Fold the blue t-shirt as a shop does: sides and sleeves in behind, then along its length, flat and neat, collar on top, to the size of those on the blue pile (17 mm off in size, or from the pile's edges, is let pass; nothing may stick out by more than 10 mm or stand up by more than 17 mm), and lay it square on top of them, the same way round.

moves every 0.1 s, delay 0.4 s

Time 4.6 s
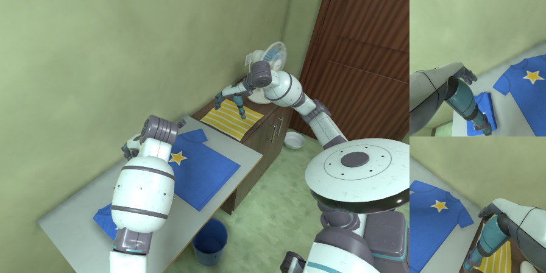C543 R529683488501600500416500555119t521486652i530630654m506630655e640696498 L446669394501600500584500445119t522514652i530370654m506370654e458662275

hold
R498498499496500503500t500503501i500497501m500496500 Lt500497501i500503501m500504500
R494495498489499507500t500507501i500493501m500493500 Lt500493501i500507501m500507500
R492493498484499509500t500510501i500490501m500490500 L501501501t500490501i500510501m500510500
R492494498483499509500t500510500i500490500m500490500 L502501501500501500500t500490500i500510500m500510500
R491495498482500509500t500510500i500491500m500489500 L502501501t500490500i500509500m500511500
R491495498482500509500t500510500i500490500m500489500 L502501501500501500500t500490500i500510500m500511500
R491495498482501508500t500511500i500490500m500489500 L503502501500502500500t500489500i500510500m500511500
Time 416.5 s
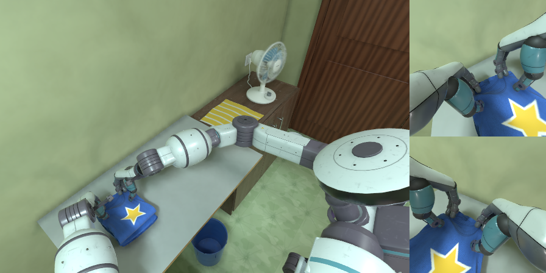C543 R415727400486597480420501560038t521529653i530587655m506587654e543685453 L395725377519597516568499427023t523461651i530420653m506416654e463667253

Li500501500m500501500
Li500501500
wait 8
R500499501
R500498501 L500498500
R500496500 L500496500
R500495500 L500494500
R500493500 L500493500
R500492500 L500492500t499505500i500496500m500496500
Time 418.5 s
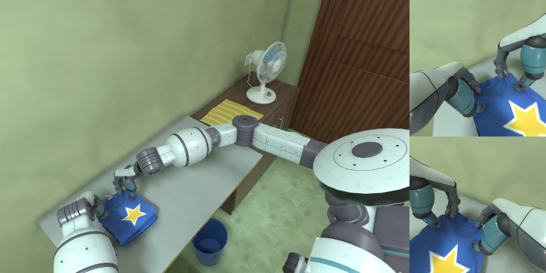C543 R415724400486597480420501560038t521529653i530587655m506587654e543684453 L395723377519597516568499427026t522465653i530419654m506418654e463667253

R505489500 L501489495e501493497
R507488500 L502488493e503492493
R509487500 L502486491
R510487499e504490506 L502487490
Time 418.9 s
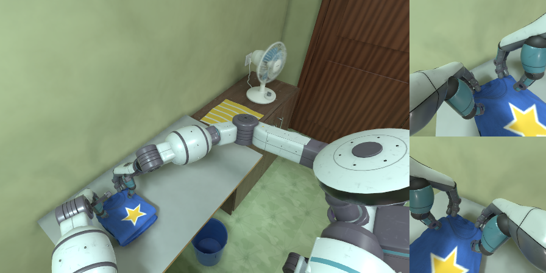C543 R415721400486597480420501560038t521529653i530587655m506587654e543682454 L395719377519597516568499427037t521470653i530413654m506413654e463666252

R511486499 L502485489
R512485500 L503486488
R512486501 L503487488
R512487500 L503487489
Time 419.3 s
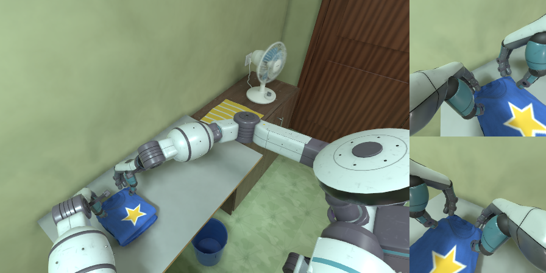C543 R418716400486597480420501560038t521529653i530587655m506587654e544680455 L396714375519597516568499427038t521471653i530413654m506412654e464663250

R511488499 L502488489
R511489500 L502489490
R510490500 L502490491
R508492500 L502491492
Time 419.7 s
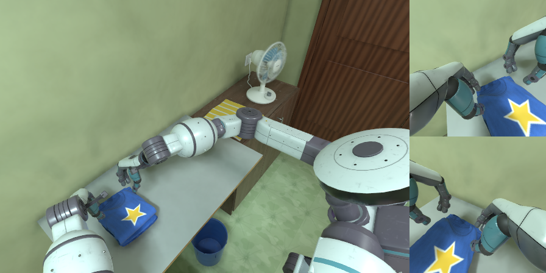C543 R422709400486597480420501561038t521529653i530587655m506587654e546677458 L397708370518597516568499427038t521471653i530413654m506412654e466661246

R505494500 L502494495
R503497500 L501497497
hold
R500500500 L499500499
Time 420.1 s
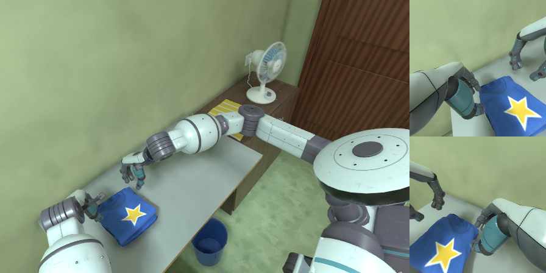C543 R427705400486597480420501560038t521529653i530587655m506587654e548675461 L398703365518597516568499427038t521471653i530413654m506412654e468660242

R500499500
hold
hold
hold
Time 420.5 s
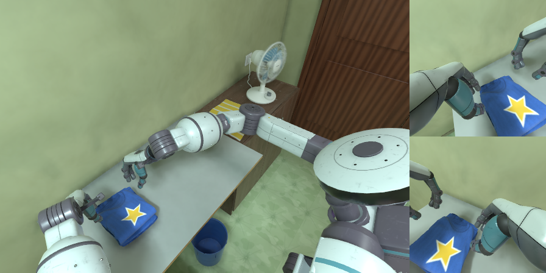C543 R429703400486597480420501560038t521529653i530587655m506587654e549674462 L398701364519597516568499427038t521471653i530413654m506412654e468660241

L500502502499500500500
L500503504498500500500
L501505507497500500500
L501507509496500500500
L501510512495501500500
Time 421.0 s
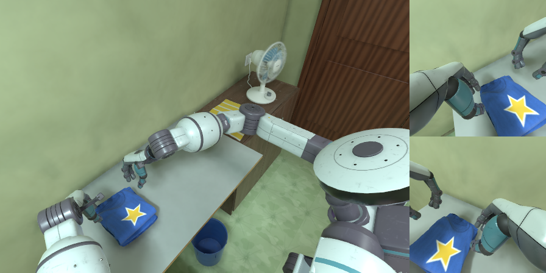C543 R429703400486597480420501560038t521529653i530587655m506587654e549674462 L398701363519597516568499427038t521471653i530413654m506412654e468660241

L500512513494501499500e492494520
L500513515493501499500
L500513515493500500500
R500500500 L501513516493500500500
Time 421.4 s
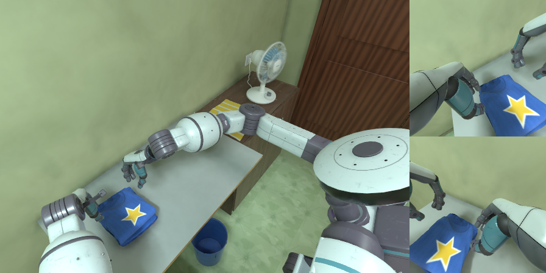C543 R429703400486597480420501560038t521529653i530587655m506587654e549674462 L399703366519597512568496427038t521471653i530413654m506412654e467660244

L501514515493500500500
L500514513494501500500
L500513512495501500500
L500511510
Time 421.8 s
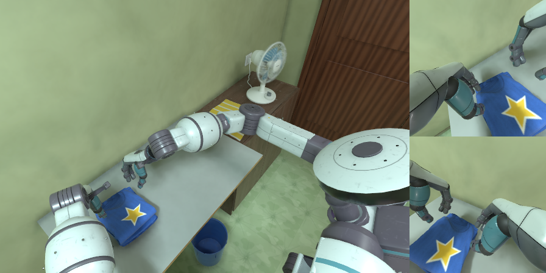C543 R429703400486597480420501560038t521529653i530587655m506587654e549674462 L399709372520598503567488427038t521471653i530413654m506412654e464658253

L500510507498500501500
L500510504
L500509503
L500509502
